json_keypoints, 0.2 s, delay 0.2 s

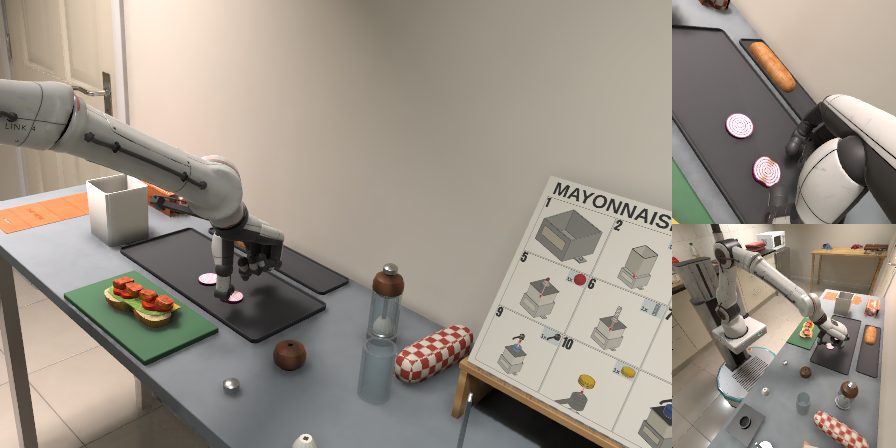R 678 204 31, 0 0 -100, 82 57 0, 28, tips 24 32 154, 23 101 157, 9 62 105, -14 57 94, -30 56 85. Base. Camera 176 -710 632, 57 72 -40, 80 -59 8
{"arm": {"points": [677.1, 204.3, 150.7, 657.9, 190.9, 30.7, 697.1, 217.9, 30.8], "thumb": [23.6, 32.2, 154.3], "index": [23.2, 100.9, 156.8], "middle": [9.2, 61.5, 105.5], "ring": [-14.1, 57.3, 93.7], "little": [-30.0, 55.8, 84.6]}, "base": [0.0, 0.0, 0.000]}

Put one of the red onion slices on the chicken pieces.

{"arm": {"points": [673.1, 211.0, 137.5, 653.0, 197.6, 17.6, 693.0, 223.7, 17.4], "thumb": [23.6, 31.9, 154.9], "index": [23.1, 100.9, 156.8], "middle": [9.2, 61.5, 105.6], "ring": [-14.1, 57.2, 94.0], "little": [-30.3, 55.5, 85.2]}, "base": [0.0, 0.1, 0.000]}
